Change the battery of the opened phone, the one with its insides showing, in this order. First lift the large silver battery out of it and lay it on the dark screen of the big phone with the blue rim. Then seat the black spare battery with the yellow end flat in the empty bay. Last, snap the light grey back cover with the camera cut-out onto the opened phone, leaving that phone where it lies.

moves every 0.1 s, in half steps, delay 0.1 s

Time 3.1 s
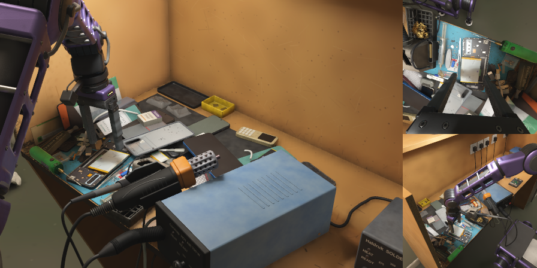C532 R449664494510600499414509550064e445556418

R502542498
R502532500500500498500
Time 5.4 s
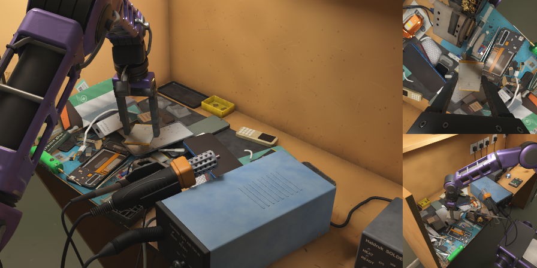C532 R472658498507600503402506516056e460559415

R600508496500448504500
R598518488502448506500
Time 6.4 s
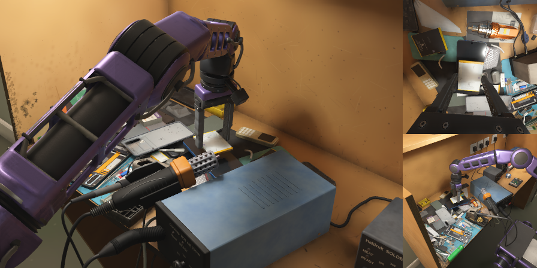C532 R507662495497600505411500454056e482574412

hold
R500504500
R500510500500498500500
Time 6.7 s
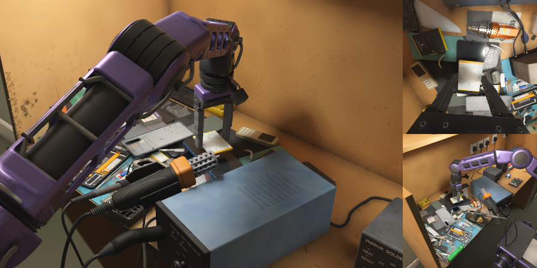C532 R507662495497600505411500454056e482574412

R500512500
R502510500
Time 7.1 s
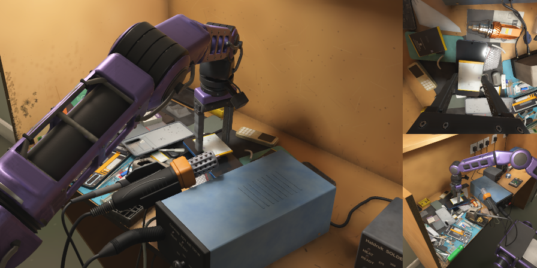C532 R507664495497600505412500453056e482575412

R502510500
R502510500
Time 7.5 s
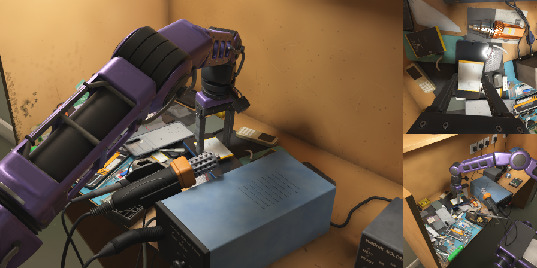C532 R508667495496600505412499453056e483577412

R500510500
R500510500
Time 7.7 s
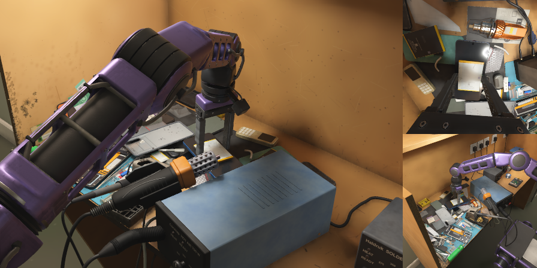C532 R508668495496600504412499452056e483577412

R500510500
R500500500
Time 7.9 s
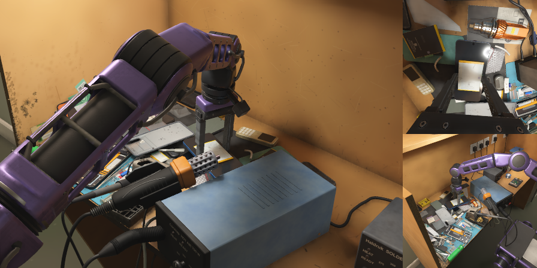C532 R508669495496600505412499452056e483578413

hold
hold
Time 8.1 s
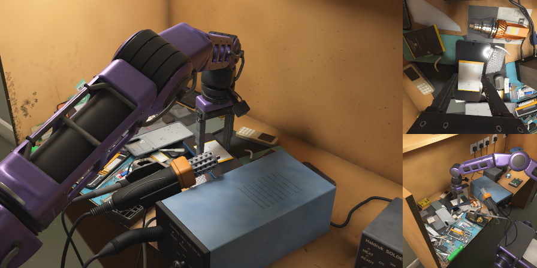C532 R508669495496600505412499452056e483578413

hold
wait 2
R500500498500500500511
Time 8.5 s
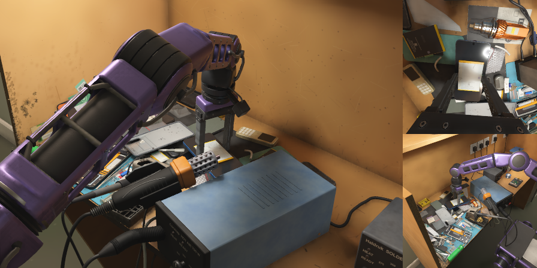C532 R508669495496600505412499452056e483578413

hold
R500500500
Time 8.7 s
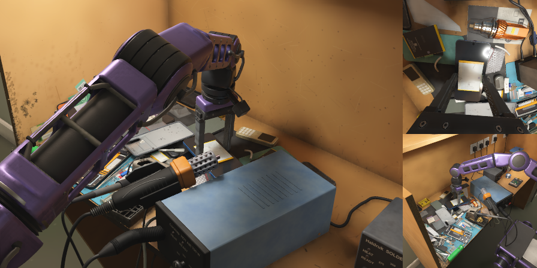C532 R508669495496600505412499452066e483577412

hold
R500496500
R500486500500502500500
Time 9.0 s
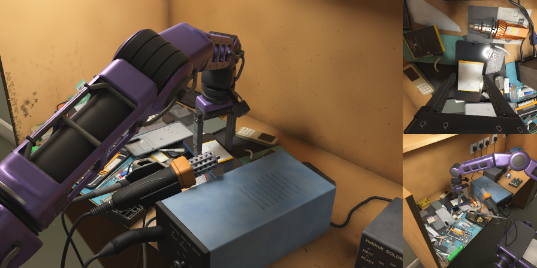C532 R508669495496600505412499452067e483577412

R506476500500508500500
R518470499502520500500
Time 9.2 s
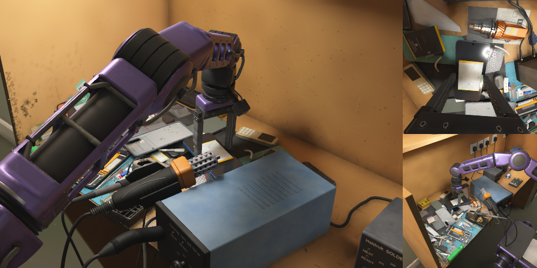C532 R508667495496600505412499453067e483577412

R532472499504536500500
R548480496506552500500
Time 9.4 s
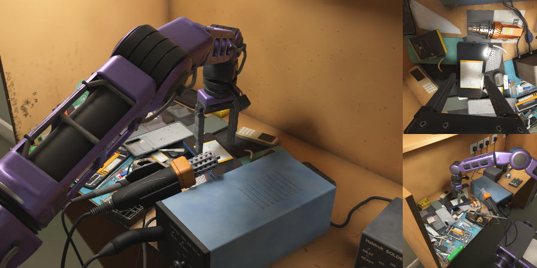C532 R509664495497600505409499459067e483575412

R558488496508564498500
R564494495510570498500
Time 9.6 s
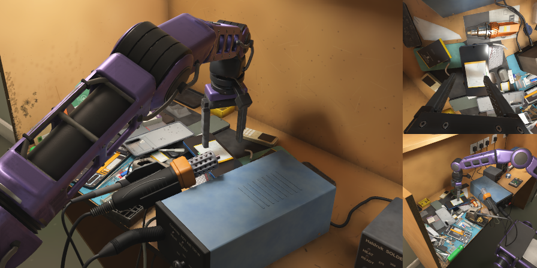C532 R514662494498600508403500477067e483574410

R566496497510572498500
R568496497510574500500
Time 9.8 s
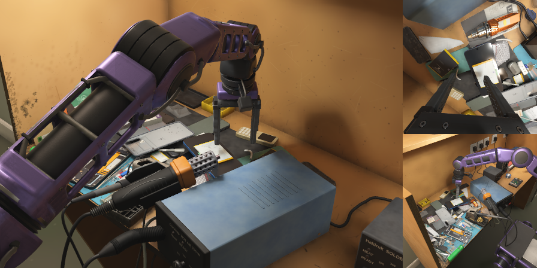C532 R519661494501599511400502497067e484573409

R564496495508570500500
R560496496508564498500
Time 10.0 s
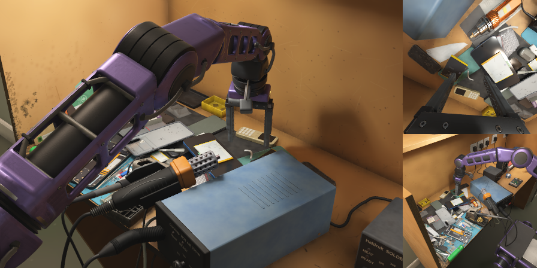C532 R529661493506599514405501532067e485574409

R546498498506552498500
R532498497504536498500
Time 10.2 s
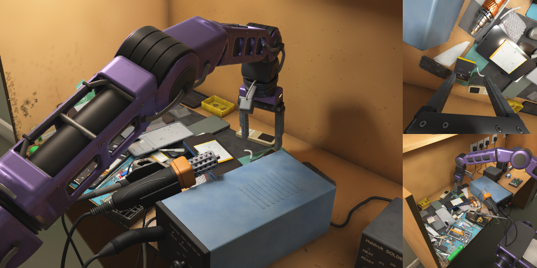C532 R535660493511598515416501555067e485575410

R520500497502522500500
R508500500502508500500
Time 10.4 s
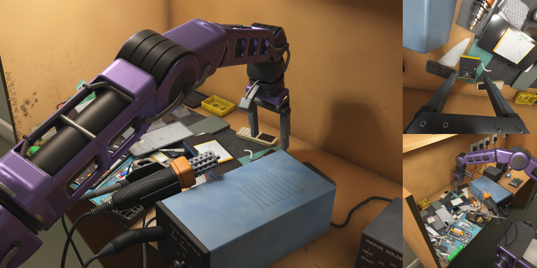C532 R539660493514598515425500566067e485577411

hold
hold
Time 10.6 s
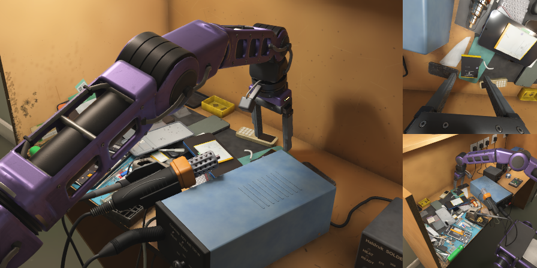C532 R540660493514598515428500569067e485577411

hold
R500510502
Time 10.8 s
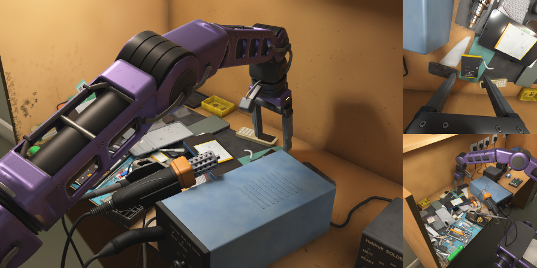C532 R540660493514598515428500569067e485577411

R502524502
R504540502
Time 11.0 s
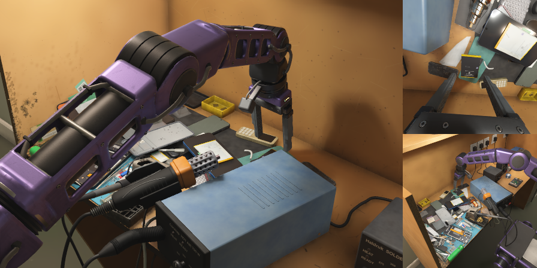C532 R540661493514598515427500569067e485578411

R504548504
R502546504
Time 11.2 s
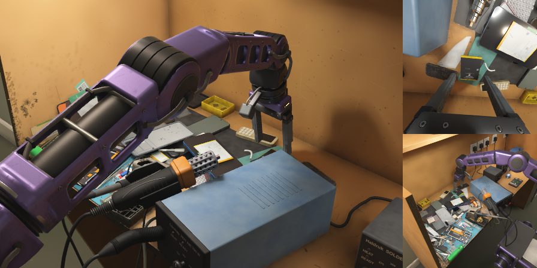C532 R541665493514598515427500569067e486580411

R502534502
R502520500
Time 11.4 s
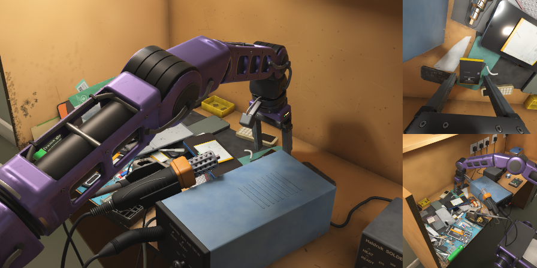C532 R541670493514598515427500569067e486584412

R500510502
R500504500
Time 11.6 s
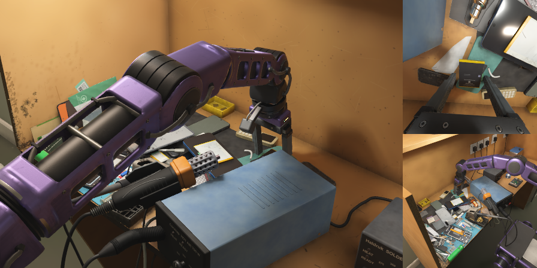C532 R541673493514598515427500569067e486585413

hold
hold
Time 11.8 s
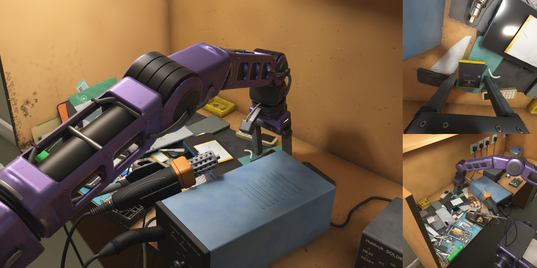C532 R541673493514598515427500569067e486585413

hold
R500500500500500500460
R500500500500500500460
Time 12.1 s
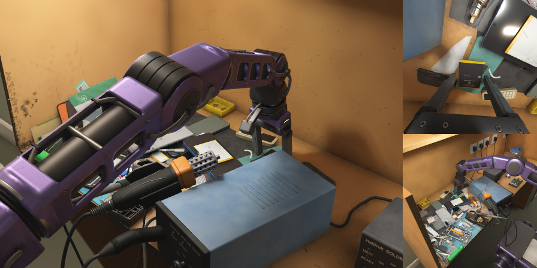C532 R541673493514598515427500569067e486585413

R500500500500500500460
R500500500500500500490
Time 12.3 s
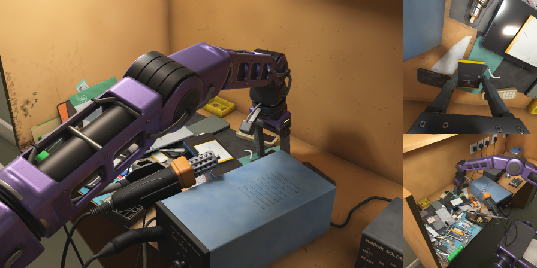C532 R541673493514598515427500569056e486585413

R500494500500500500490
R498484500500500500490
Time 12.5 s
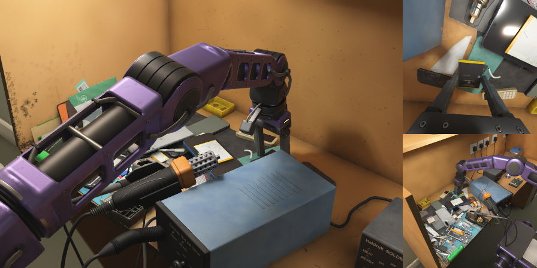C532 R541673493514598515427500569056e486585413

R490468502
R476454503
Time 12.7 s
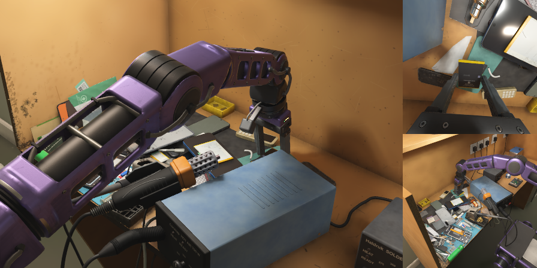C532 R541672493514598515427500569056e486584412

R450448506
R420454509
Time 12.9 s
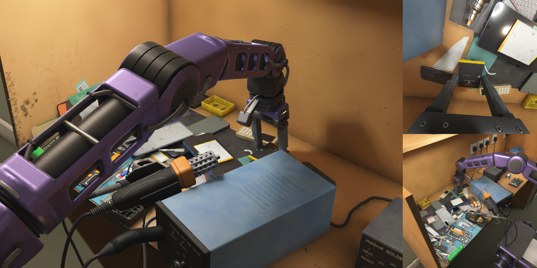C532 R539667494514598515427500569056e485580412

R398464512498498500500
R382474513498496500500
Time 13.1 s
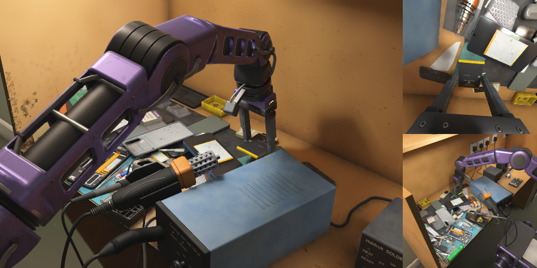C532 R530662495515598515427500569056e481572412

R374484513498492502500e450446498
R374492511500486502500e456454496
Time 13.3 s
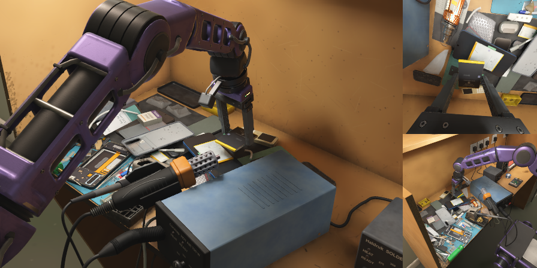C532 R518659496515598515426500568056e474564412

R374498509500482500500
R372502507500480500500
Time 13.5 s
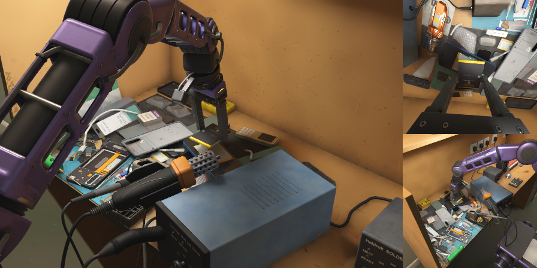C532 R504658497513598516423500564056e469559411

R374506507500480502500
R376506505500482502500
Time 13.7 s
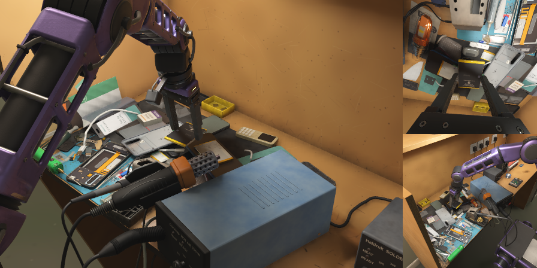C532 R493658498513598517420501560056e463555411

R380510501498484500500
R388514494500488500500
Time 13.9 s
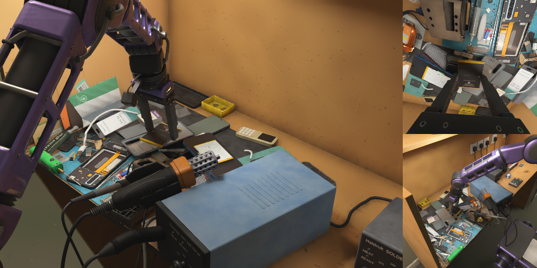C532 R476659499511598518415500552056e458553412

R399520486500492500500
R415520481
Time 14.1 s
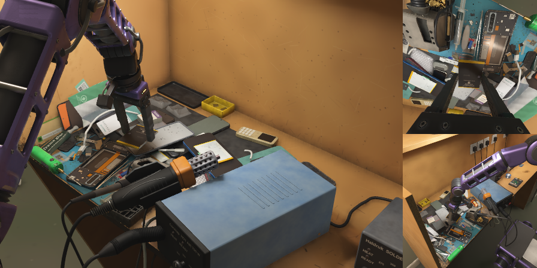C532 R463660499510598518412500548056e452551412

R433518483
R455514486
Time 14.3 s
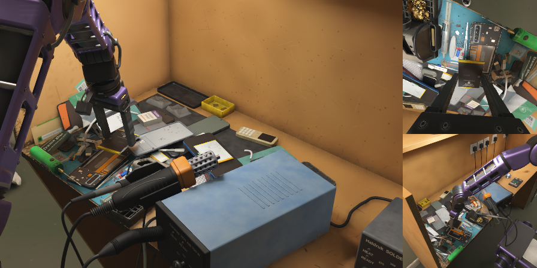C532 R454663497510598518411500546056e447550413

R476508493
hold
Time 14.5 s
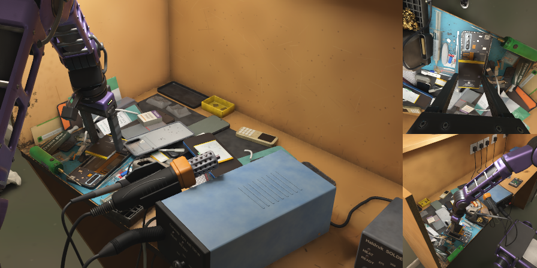C532 R449664495510598518412500547056e444549413

R498500500
hold
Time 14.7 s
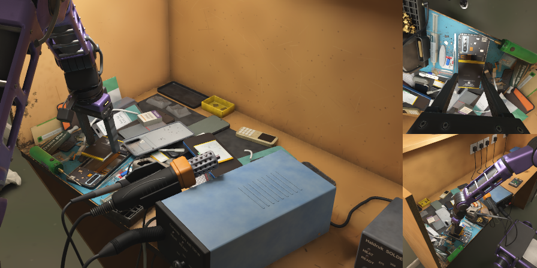C532 R447665495510598518411500547056e444549413

hold
R500506500
R500516502500500502500
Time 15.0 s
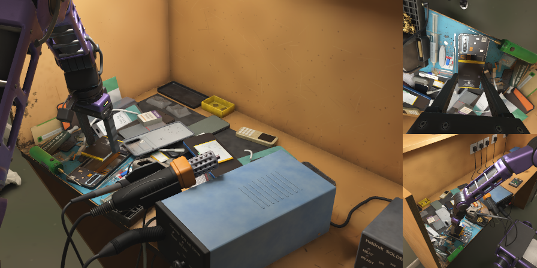C532 R447665495510598518412500547056e444549413

R500526502
R500532502502500502500
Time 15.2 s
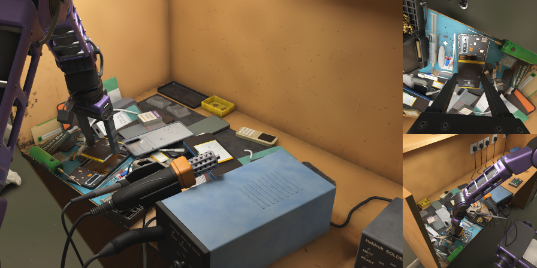C532 R447666495510598518412500547056e444550414

R500528502
R500520502
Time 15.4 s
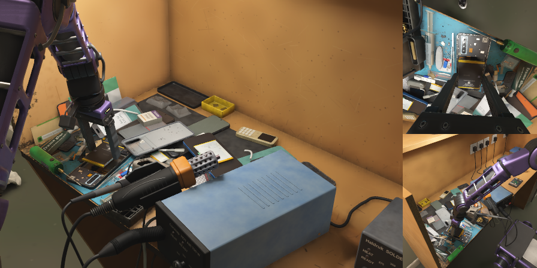C532 R447670495509598519412499547056e444552415

R500512500
R500506500
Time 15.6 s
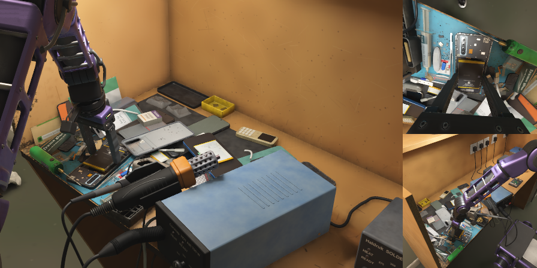C532 R447672495509598519411499547056e444553416

hold
hold
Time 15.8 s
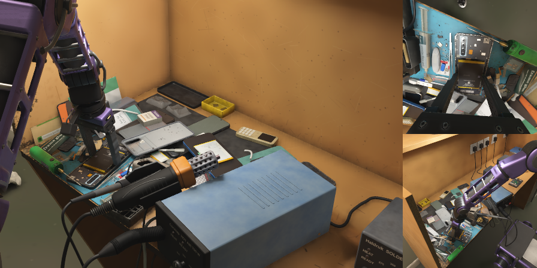C532 R447673495509598519412499547056e444553416

hold
R500500500500502500510
R500500500500502500506
